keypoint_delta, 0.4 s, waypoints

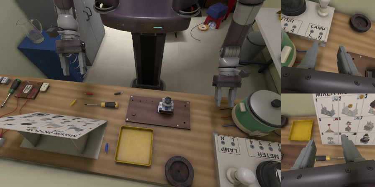R -285 437 359, 4 64 -77, -100 0 -4, 58. L 343 562 265, -4 62 -78, -100 1 5, 45. Base. Camera 738, -3 87 50, 100 4 0

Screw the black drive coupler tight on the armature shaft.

done
